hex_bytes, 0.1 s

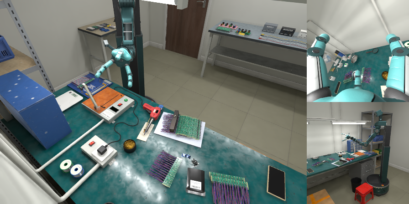R -161 372 611, -10 16 -98, -29 94 18, 148, tips 0 -84 153, 73 42 153, -73 42 153. Base. Camera 1560, 0 66 75, 100 0 0

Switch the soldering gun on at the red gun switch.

94981C8CF72189E8D9000800800800800800800800800800800800800
